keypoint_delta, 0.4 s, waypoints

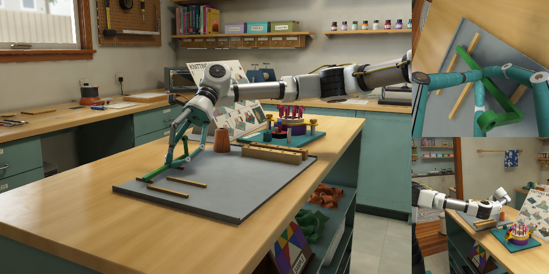R -89 271 890, -41 65 -64, 37 76 53, 2, tips 0 -3 197, 9 5 199, -8 4 199. Camera 311, 0 23 97, 100 1 0

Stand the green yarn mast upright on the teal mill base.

R518386518485505513525516504t500512495i474489488m525490488
